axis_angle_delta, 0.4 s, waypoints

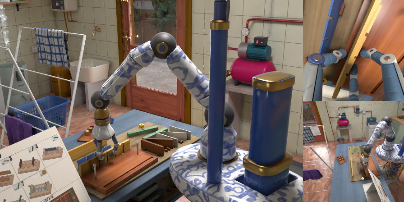R 399 315 73, 8 -6 -100, -99 -10 -7, 33, tips 0 -26 146, 21 13 146, -20 13 146. Base. Camera -812 1000 785, 75 -58 -33, -62 -78 -2

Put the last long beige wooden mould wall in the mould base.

position: 0.0 0.0 0.3; gripper: 3.6; thumb: 0.0 0.0 0.0; index: 0.1 0.1 0.0; middle: -0.2 0.0 0.1
